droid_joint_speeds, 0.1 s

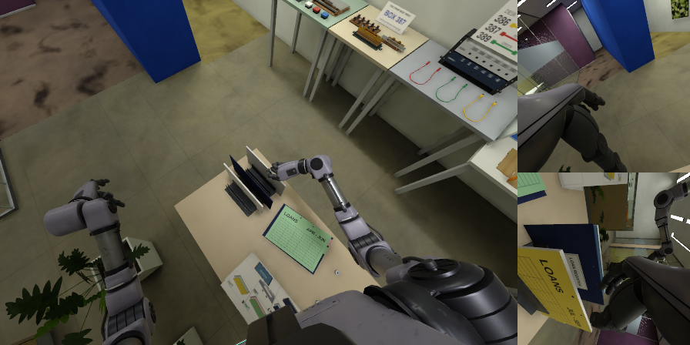R joints -2 17 100 71 -69 -132, 478 -209 1053, 74 26 -63, -33 94 0, 40, tips 15 19 125, 23 74 126, 5 74 125, -11 40 66, -27 38 60. L joints 14 23 96 10 -68 27, 574 432 1165, 14 -6 -99, -92 -39 -11, 96, tips 15 12 123, 26 -105 124, 5 -106 125, -16 -106 122, -40 -102 103. Torso joints 733. Base. Camera 211 -21 1819, 33 -14 -93, -37 -93 0

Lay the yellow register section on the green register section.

[-0.04, 0.02, 0.02, 0.01, 0.01, 0.00, 0.58, 0.000, 0.000, 0.000, 0.000, 0.000, 0.000, 0.000, 0.000, 0.000, 0.000, 0.000, 0.000, 0.000, 0.000, 0.000, -0.04, 0.00, 0.03, 0.00, 0.00, 0.01, 0.00, 0.000, 0.000, 0.000, 0.000, 0.000, 0.000, 0.000, 0.000, 0.000, 0.000, 0.000, 0.000, 0.000, 0.000, 0.000, 0.000, -0.004, -0.008, 0.03]
